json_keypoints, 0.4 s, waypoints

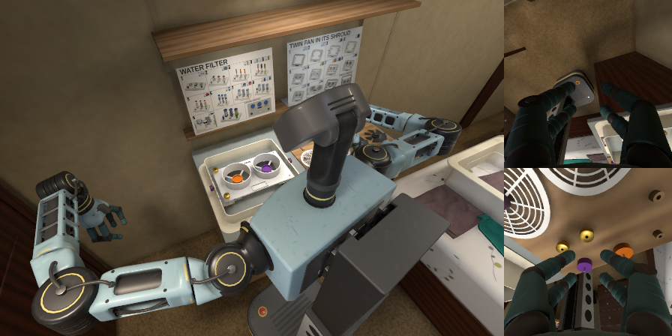R 264 -451 84, -25 24 -94, -67 -74 -1, 32, tips 18 -24 131, 19 24 131, -19 24 131, -19 -24 131. L 452 444 178, -9 -15 -98, 86 -50 0, 33, tips 18 25 131, 19 -25 131, -19 -25 131, -19 25 131. Base. Camera -133 283 828, 59 -37 -72, -58 -81 -6
{"right": {"points": [294.5, -479.5, 197.1, 282.1, -432.0, 84.5, 246.8, -470.6, 84.3], "thumb": [18.1, -24.3, 131.2], "index": [18.6, 24.2, 131.3], "middle": [-18.6, 24.2, 131.1], "ring": [-18.6, -24.4, 131.1]}, "left": {"points": [463.2, 462.2, 296.1, 475.4, 430.6, 177.9, 429.5, 457.2, 177.9], "thumb": [18.5, 24.7, 131.2], "index": [18.6, -24.5, 130.9], "middle": [-18.6, -24.8, 131.0], "ring": [-18.6, 24.9, 131.1]}, "base": [0.0, 0.0, 0.000]}

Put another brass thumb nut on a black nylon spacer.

{"right": {"points": [295.8, -478.5, 169.5, 283.4, -430.9, 57.0, 248.1, -469.5, 56.7], "thumb": [18.1, -24.4, 131.2], "index": [18.6, 24.4, 131.3], "middle": [-18.6, 23.5, 131.1], "ring": [-18.6, -23.8, 131.1]}, "left": {"points": [463.1, 462.2, 296.0, 475.2, 430.8, 177.9, 429.6, 457.2, 177.9], "index": [18.6, -24.6, 130.9], "middle": [-18.6, -24.9, 131.0], "ring": [-18.6, 24.9, 131.0]}, "base": [-0.1, -0.3, 0.000]}
